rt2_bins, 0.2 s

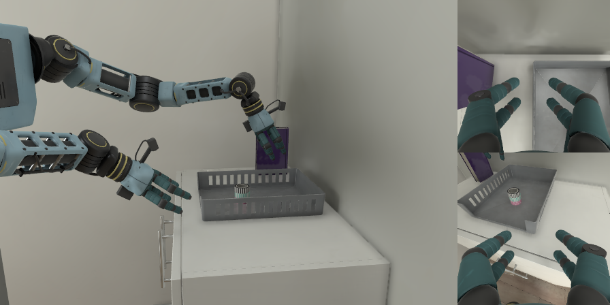R 433 239 76, 49 65 -57, 80 -60 0, 67, tips 18 -42 131, 19 41 131, -19 41 131, -19 -41 131. L 540 612 119, 38 26 -89, 56 -83 -1, 43, tips 19 30 131, 19 -30 131, -19 -29 131, -19 30 131. Camera 912 -420 376, -44 86 -24, 89 46 0

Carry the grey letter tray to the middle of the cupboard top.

0 123 122 136 128 128 128 101 128 128 128 128 128 128 128 128 128 128 128 128 118 121 136 128 128 128 155 128 128 128 128 128 128 128 128 128 128 128 128
